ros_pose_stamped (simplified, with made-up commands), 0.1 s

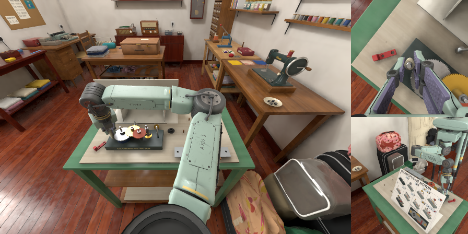R 693 233 862, 29 19 -94, 50 -86 -2, 15. Camera 238 -14 1316, 73 -12 -67, -16 -99 0
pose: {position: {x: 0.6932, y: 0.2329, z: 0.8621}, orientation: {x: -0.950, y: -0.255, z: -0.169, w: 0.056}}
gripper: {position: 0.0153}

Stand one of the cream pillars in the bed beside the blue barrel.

pose: {position: {x: 0.6933, y: 0.2327, z: 0.8611}, orientation: {x: -0.950, y: -0.255, z: -0.169, w: 0.056}}
gripper: {position: 0.0255}
